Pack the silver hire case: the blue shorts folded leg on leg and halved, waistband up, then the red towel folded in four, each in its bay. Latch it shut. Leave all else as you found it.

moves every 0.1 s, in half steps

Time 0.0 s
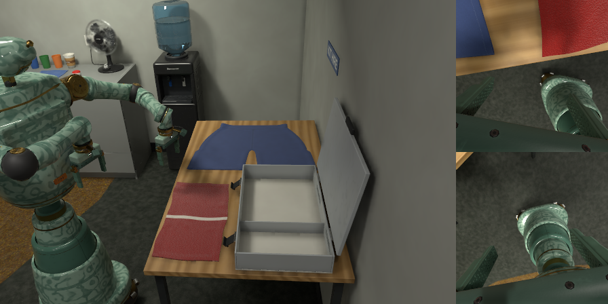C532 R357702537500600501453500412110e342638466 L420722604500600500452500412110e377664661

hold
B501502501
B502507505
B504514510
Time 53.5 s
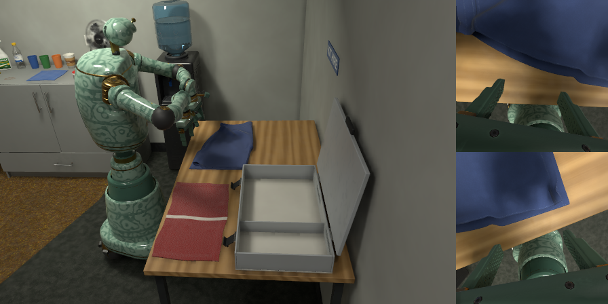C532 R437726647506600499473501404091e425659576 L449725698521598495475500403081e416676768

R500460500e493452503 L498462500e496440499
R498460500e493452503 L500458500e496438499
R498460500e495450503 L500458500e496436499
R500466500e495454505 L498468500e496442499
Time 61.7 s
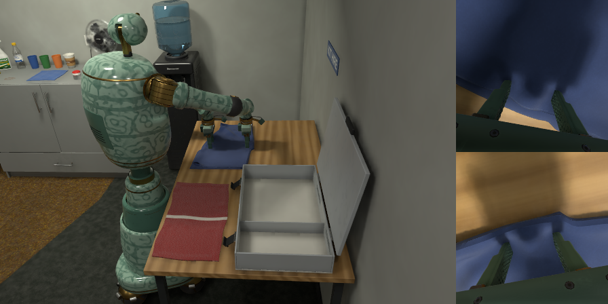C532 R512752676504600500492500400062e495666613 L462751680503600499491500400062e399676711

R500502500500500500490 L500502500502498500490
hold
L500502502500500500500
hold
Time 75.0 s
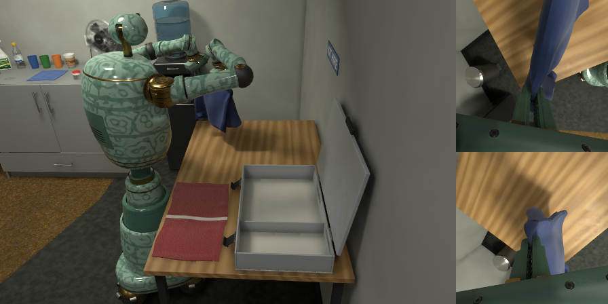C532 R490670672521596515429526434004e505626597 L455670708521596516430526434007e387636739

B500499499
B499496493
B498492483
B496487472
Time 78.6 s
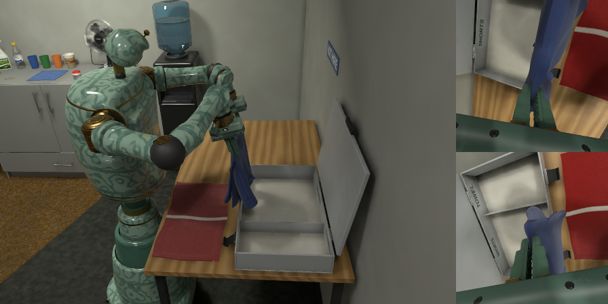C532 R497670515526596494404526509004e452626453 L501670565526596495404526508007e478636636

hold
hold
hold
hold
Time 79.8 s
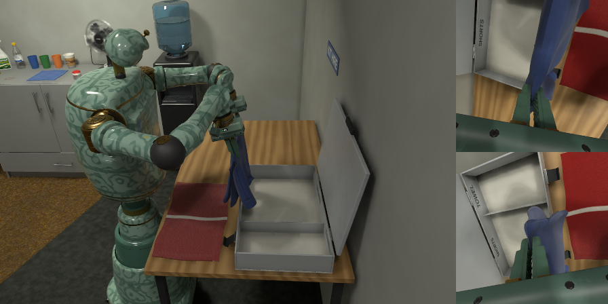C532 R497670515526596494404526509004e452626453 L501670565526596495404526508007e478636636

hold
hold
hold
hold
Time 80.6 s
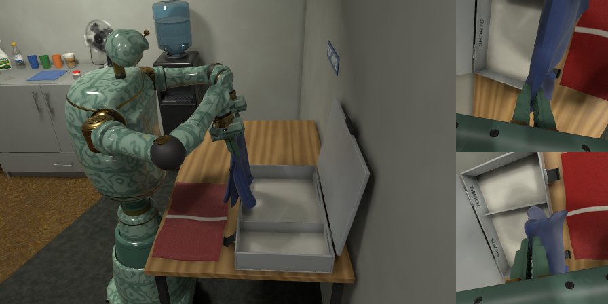C532 R497670515526596494404526509004e452626453 L501670565526596495404526508007e478636636

hold
hold
hold
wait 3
R516498504498500498500 L516498504498500498500
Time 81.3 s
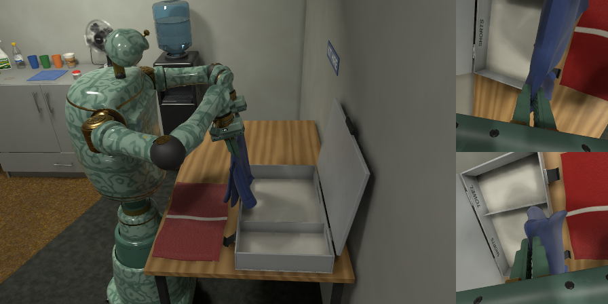C532 R497670515526596494404526509004e452626453 L501670565526596495404526508007e478636636

R535498508499498494500 L535498508499500494500
R544500512500498492500 L544500512500500492500
R547500511500500492500 L546498513500500492500
R547498511498500491500 L547498511498500491500
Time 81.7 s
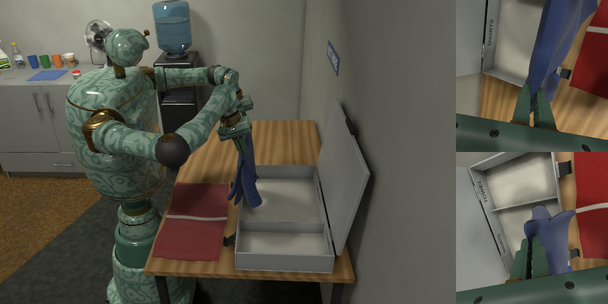C532 R506670517530595494405530508004e455626456 L510670567530595494405530508007e478638637

R549498511498500489500 L547498511498500491500
R553498510500500490500 L549498511500500490500
R554498508500498490500 L551498510500500490500e499522494
R554498508498498489500 L552500506498500489500
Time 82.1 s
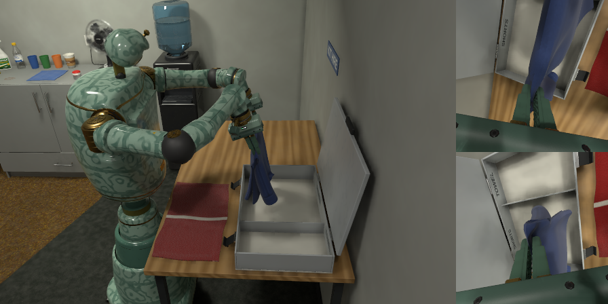C532 R515670519535593494407536507004e458627462 L519670569535593494407536507007e478642636

R554500508498500489500 L554500506499500487500
R554500506499500487500 L554498504499500487500
R555500502499500487500 L553498502499500487500
R556500498499500487500 L552500497499500487500
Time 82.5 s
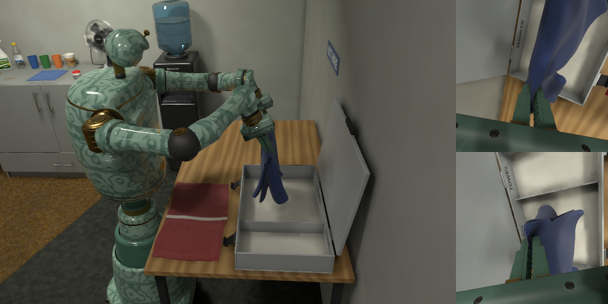C532 R527671520542590493410543507004e461628467 L531671570542591493410542507007e478646634

R554502498499500485500 L554504496499500485500
R554510496499500485500 L554510496499500485500
R554520496499500485500 L552518496499500485500
R552528496499500485500 L551526493497500485500
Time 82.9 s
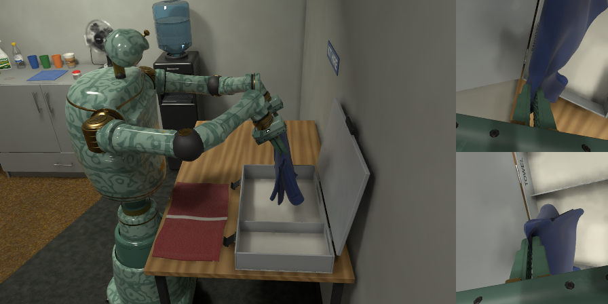C532 R539673520550586492414550506004e463631471 L543673570550586493414550506007e478649630

R552532496499500485500e507522516 L551530493497500485500
R550534495499500485500 L549534493499502485500
R550536497499500485500 L548534495499502485500
R548536497499500485500e507522522 L548536495497500485500
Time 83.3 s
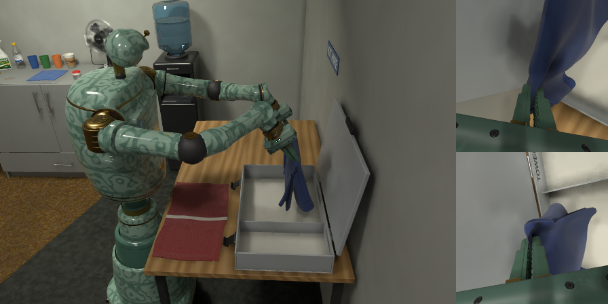C532 R552681519559581492420559506004e465637475 L556681569558581492419559506007e478652626

R550536497499500487500e506518526 L549536493497500485500
R548538495499500487500e506526528 L547538492499502487500
R546540496501500488500 L545538494499502487500
R542538497500500490500 L538536494498500489500
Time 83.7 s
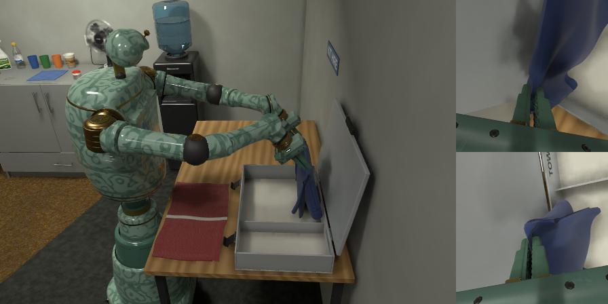C532 R562690518565575491425566506004e466642482 L566690568565576492425565506007e477655620

R533536497500500492500 L532534495498500491500
R525532498e504512530 L524530495
R517528498 L517528496
R510520500 L509522496
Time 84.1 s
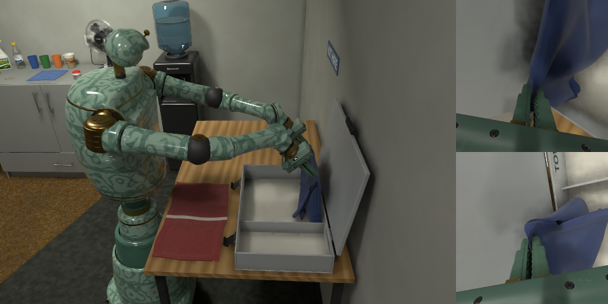C532 R569697517567573491427568506004e467646489 L572697568567573491427568505007e476656614

R502518500 L502516498
R489512502500500502500 L488510499500500502500
R477508501499500504500 L477508501501500504500
R467506503501500506500 L469506503501500504500
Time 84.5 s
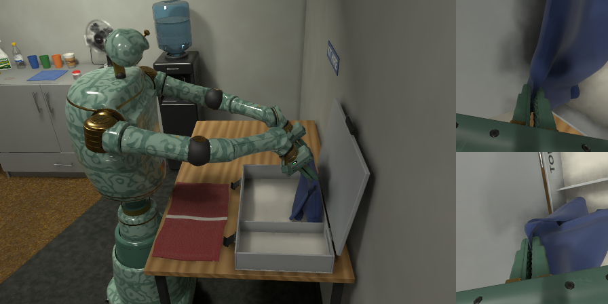C532 R568700518567574491426567506004e467647489 L571700568567574491426567505007e476657615

R463506502501500506500 L462506504501500506500
R463506502501500506500 L464508504501500506500
R467510503501500506500 L466510505501500506500
R469514503501500506500 L469512501501500506500
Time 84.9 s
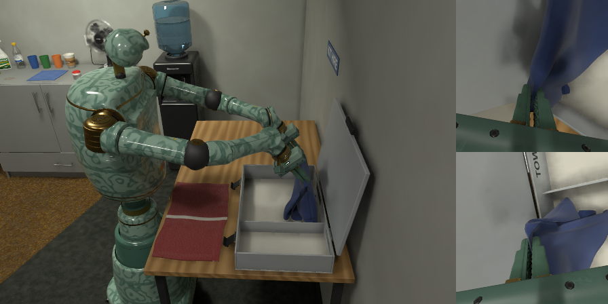C532 R560702518563577492423564506004e466646482 L564702568563577492423564506007e475661621

R471516502501500506500 L473514502499500506500
R475518502501500506500 L475518502499500506500
R477520503501500506500 L475520502501500504500
R477522503 L477520501501500504500
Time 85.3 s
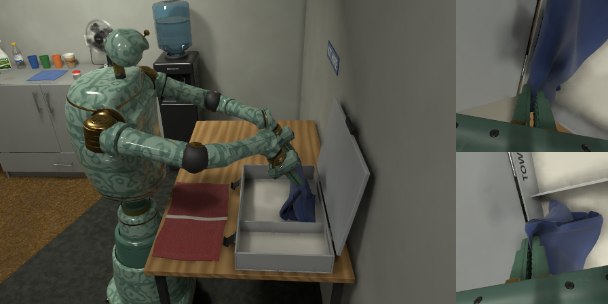C532 R554707519559580492420560506004e465647480 L558706569560580492420560506007e474664624

R477522501499500504500 L477522501501500504500
R480520499499500504500 L479522501501500504500
R482518500501500504500 L481520502499500504500
R487512501
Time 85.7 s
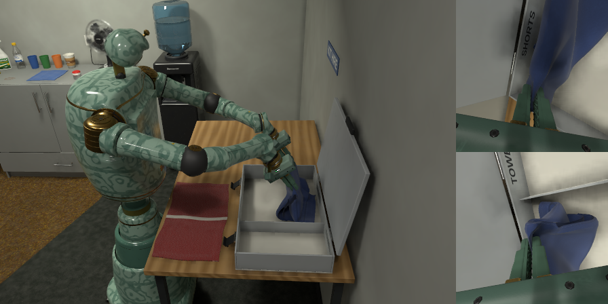C532 R550711519557582492419558506004e464649478 L554711569557582492419558506007e473667625

L496502501
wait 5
R498498500
hold
hold
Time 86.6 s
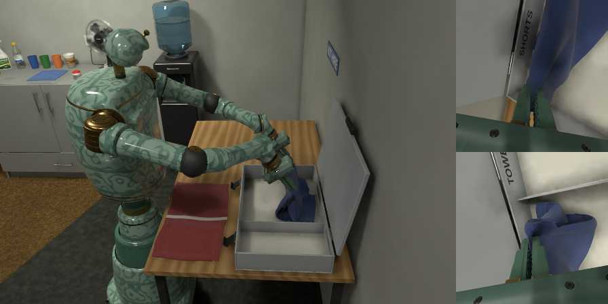C532 R549712519557582492418557506004e464649478 L553712569557582492418557506007e473667625

R502486498 L502488500500500498500
R506476499498500498500 L506478499
R511470498499500496500 L510470500501500496500
R511470498499500494500 L513468499499500496500
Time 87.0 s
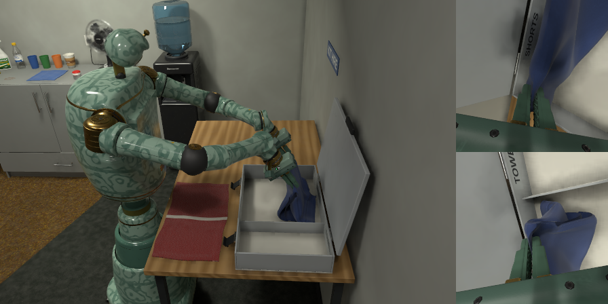C532 R551708519558581492419558506004e464647478 L555708569558581492419559506007e473666625

R515466497499500494500 L515466499499500494500
R518466500499500494500 L517466498499500494500
R520468501499500494500 L521468499499500494500
R523470499499500494500 L523470499499500494500
